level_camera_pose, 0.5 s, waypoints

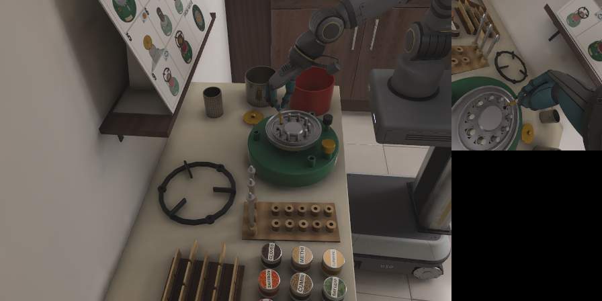R 89 586 722, 0 100 0, -98 0 -22, 0, tips 13 34 105, 20 45 105, 5 47 106. Base. Camera 775, -6 71 70, 100 9 0
R522646430500600500402500478000t500500500i500500500m500500500 B500500500

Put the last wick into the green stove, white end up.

R522650432500600500402500481000t500504499i500499500m500499499
